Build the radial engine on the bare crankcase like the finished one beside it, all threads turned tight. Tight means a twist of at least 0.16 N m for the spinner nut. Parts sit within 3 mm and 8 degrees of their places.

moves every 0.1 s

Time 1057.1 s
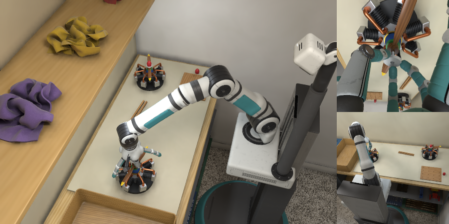C548 R465825474503598518455485588027t500480645i610465631m513519646r487518645l390464631e551716486

R500501499506500494500
R499501499507500493500
R499501499507500493500
R500501499507500493500
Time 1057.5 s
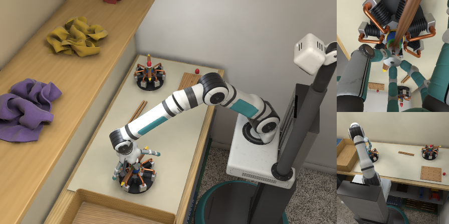C548 R465826473514595528454481587027t500480645i610465631m513519646r487518645l390464631e546722483

R500501499507500494500
R500503500
R501504500501500499500
R502504501
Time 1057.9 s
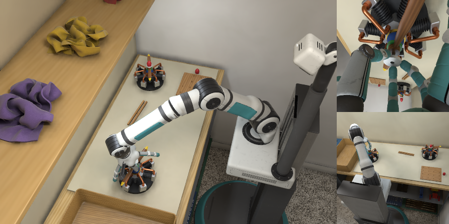C548 R464827473518593532453479586027t500480645i610465631m513519646r487518645l390464631e542727481

R502504501
hold
hold
R501499501
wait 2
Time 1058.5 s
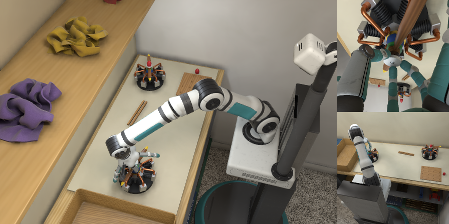C548 R464829473518593532453479586027t500480645i610465631m513518646r488518645l390464631e542727481

R501501501
R501503501
R501505501500500499500
R502505501
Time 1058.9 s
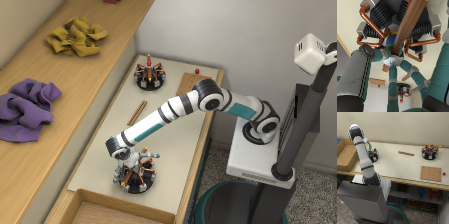C548 R464830473518593532453479586027t500480645i610465631m513518646r488518645l390464631e541728481

R502504501
R502502501
R501501501
hold
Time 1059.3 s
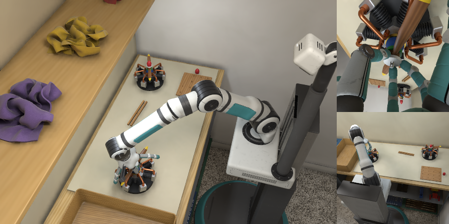C548 R464832473519593532453480586027t500480645i610465631m513518646r488518645l390464631e541729480

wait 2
Rt500497500i502499498m501502500r499502500
hold
Rt500497500
Rt500496500m502502500r498502500
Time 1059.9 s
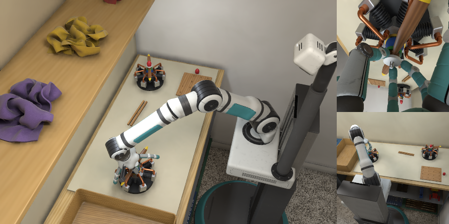C548 R464832473519593532453480586032t500476646i610464630m514520646r487519645l390464631e541729480

hold
Rt500495500m502502500r498502500
Rt500496501m502503501r498503501
Rm502503501r497503501
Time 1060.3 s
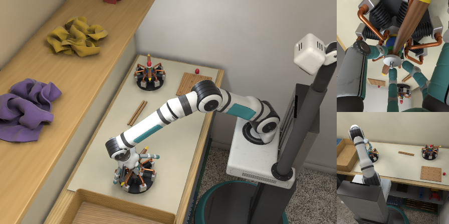C548 R464832473519593532453480586040t500471646i610464630m517523646r484522646l390464631e541729480

Rt500498501r497503501
hold
hold
R502491501t500502500i502499499m499499500r501499500l497499499
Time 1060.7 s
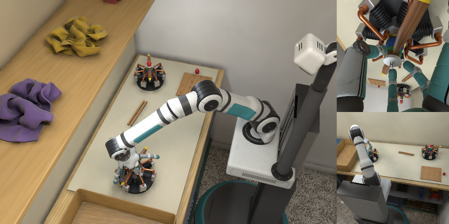C548 R464832473519593532453480586044t500470647i611464630m518524647r482524646l390464630e541729480

R503483503t500506498i501500500m497496498r503496498l498499499
R506474511t500502500i501500500m499499500r501499500l499500500
R510469521499500501500t500499500
R517475537498500501500i501500500r499502501l497499498
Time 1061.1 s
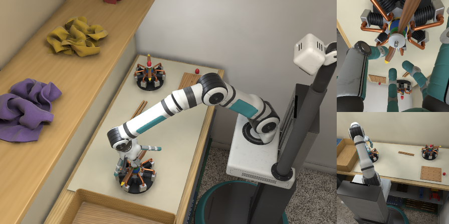C548 R467821480518593531453480586040t500472646i613464629m516522646r483522646l390464632e545723484

R523486549497500500500
R525495556497499500500l498499498
R526498558497499500500
R527499559497499500500
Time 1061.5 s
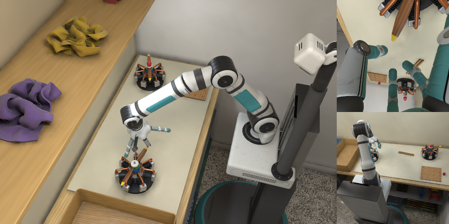C548 R477819504517595527452484586041t500471646i613464629m516523646r483523646l387463629e555712495

R527498559497500500500
R527498559498500501500
R527499559498499501500
R527499558497499500500
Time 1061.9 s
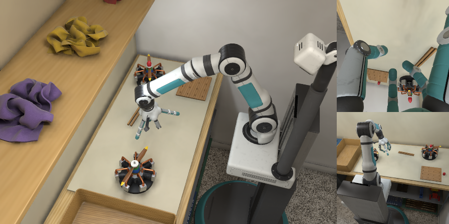C548 R488819529516596523451488586041t500471646i613464629m516523646r483523646l387463629e564706505

R527499558497500500500
R527499559497500501500
R527498559497499501500
R528499558498499500500
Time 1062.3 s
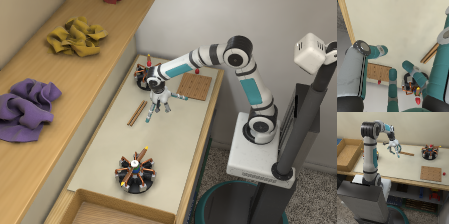C548 R500819555515597518450492586041t500471646i613464629m516523646r483523646l387463629e571703514

R527499558498499500500
R527499559497499501500
R527499559497500501500
R527499559498500501500
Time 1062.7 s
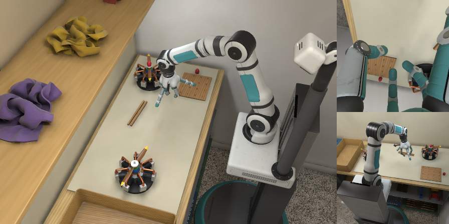C548 R511819580514598513450496586041t500471646i613464629m516523646r483523646l387463629e574704523

R527499558498499501500
R527499558498499500500
R527499558498500500500
R526499558498500501500
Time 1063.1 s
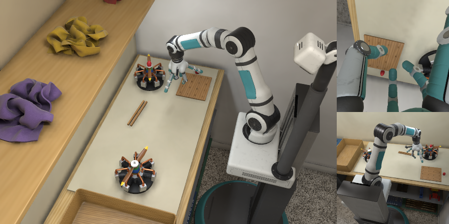C548 R522819606513599509449499586041t500471646i613464629m516523646r483523646l387463629e575707534

R527499558497499501500
R527501558497499501500
R527505558498500501500
R527516557498500501500
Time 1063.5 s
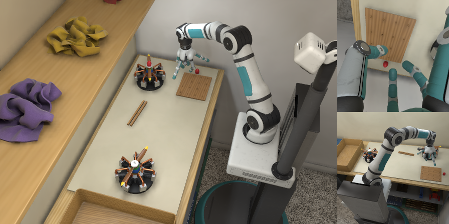C548 R533820632511599504448502586041t500471646i613464629m516523646r483523646l387463629e576715549

R527528557498499501500
R526539558498499501500
R526546557498499500500
R525547552498499500500
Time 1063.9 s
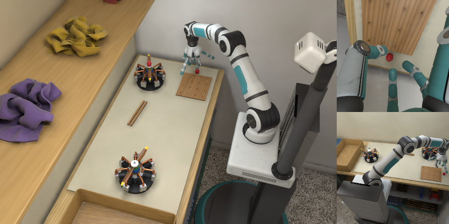C548 R543835654510599500447506585041t500471646i613464629m516523646r483523646l387463629e576734569

R522544546499500501500
R516533534500500501500
R510521520
R504509509
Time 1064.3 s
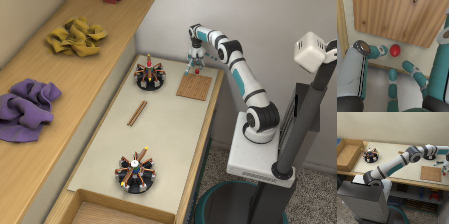C548 R550851670510600498447507584041t500471646i613464629m516523646r483523646l387463629e578755580

hold
R500499499500500500500
hold
hold
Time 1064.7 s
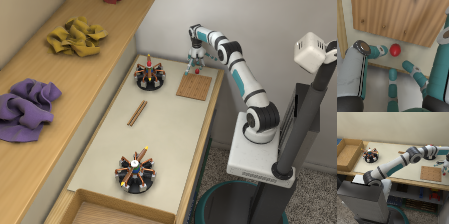C548 R550852670510600498447507584041t500471646i613464629m516523646r483523646l387463629e578757581

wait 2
R500498498
R500498497
hold
R500498498
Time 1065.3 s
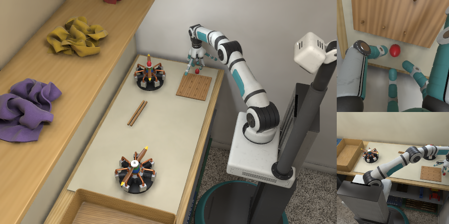C548 R550851670510600498447507584041t500471646i613464629m516523646r483523646l387463629e578757581

hold
hold
R501506499
R501513499501500500500
R501516499
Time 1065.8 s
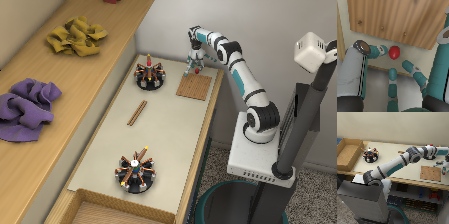C548 R550855670510600498447507584041t500471646i613464629m516523646r483523646l387463629e578758581

R500515498
R500513499
R500510499
R501506499
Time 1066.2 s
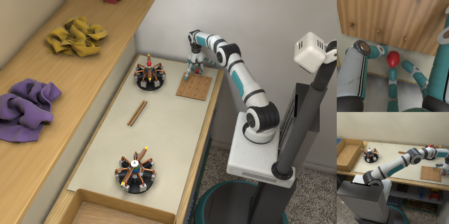C548 R550861670510600498447507584041t500471646i613464629m516523646r483523646l387463629e577761582

R501503499
hold
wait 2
Rt500503500m498497500r502498500
Rt500504500m497496500r503496500
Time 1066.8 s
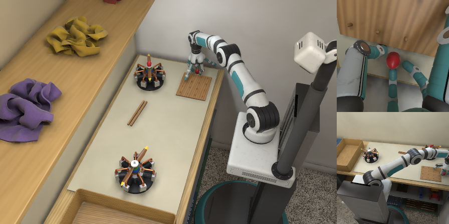C548 R550862670510600498447507584040t500471646i613464629m516522647r483523646l387463629e577762582

Rt500504500
Rt500504500m497496500r503496500
Rt500504500m497496500r503496500
Rt500504500m497496500r503496500
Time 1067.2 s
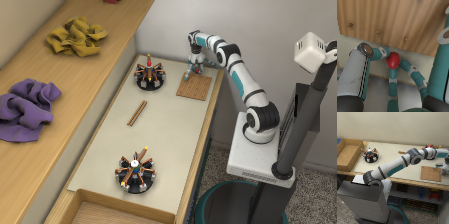C548 R550862670510600498447507584029t500477646i613464629m513518647r487518647l387463629e577762582

Rt500504500m497496500r503496500
Rt500502500r503496500
Rt500501500m499499499r500499500
Rt500505497i499500501m497495497r503496497l501501501
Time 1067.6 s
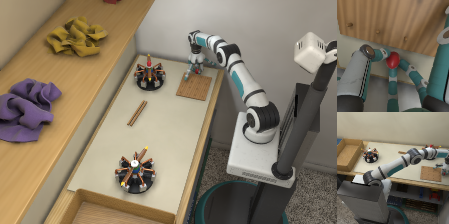C548 R550862670510600498447506584024t500478647i613464629m511516647r489516647l387463629e577762582

Rt500510495i496501504m494492495r505493495l504501504
Rt500514493i494502506m493490494r507491494l507502506
Ri493502506
Ri492502506l506502505
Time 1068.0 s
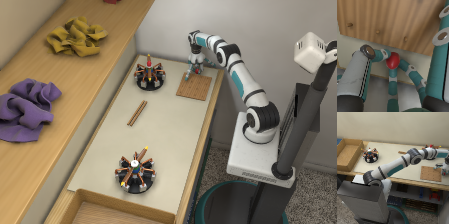C548 R550862670510600498447507584022t500480646i607465634m511515647r489515646l393465634e577762582

Ri494502505m493490494l506502505
Ri496501503l506502505
Rl506502504
Ri507498495l497499498
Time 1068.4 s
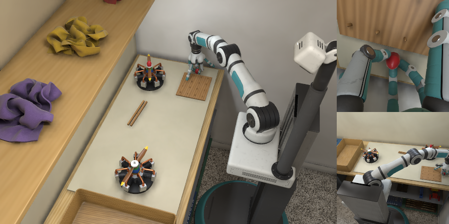C548 R550862670510600498447507584022t500480646i600467640m511515647r489515646l398467639e577762582

Ri505499496l497499498
Rl497499498
Ri503499497l497499498
Ri503499498
Ri503499498l497499498
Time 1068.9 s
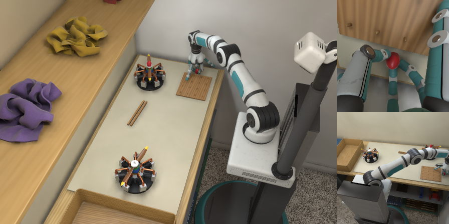C548 R550862670510600498447507584022t500480646i602467638m511515647r489515646l396466637e577762582

hold
hold
hold
hold
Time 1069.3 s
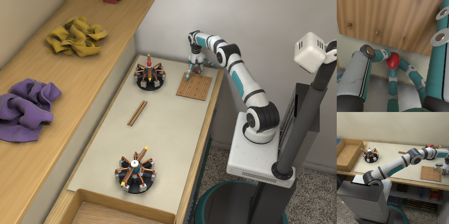C548 R550862670510600498447507584022t500480646i605466636m511515647r489515646l394465635e577762582

R501492498
R500483498
R500470498
R499459495500498500500
